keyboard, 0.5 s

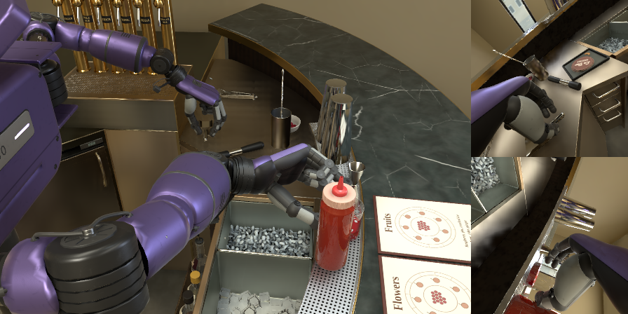R 226 761 822, 83 35 -43, 46 -1 89, 90, tips 26 22 217, 42 138 220, 11 139 219, -17 70 116, -37 68 104. L -157 1014 1597, 1 100 -2, -100 1 7, 30, tips 26 -54 218, 41 -110 220, 11 -110 220, -17 -70 115, -38 -68 104. Camera 1926, -2 59 81, 100 3 0

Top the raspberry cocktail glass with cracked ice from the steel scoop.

R> a45 r18 w24 x3 thumb 0 4 1 L> d11 r62 s8
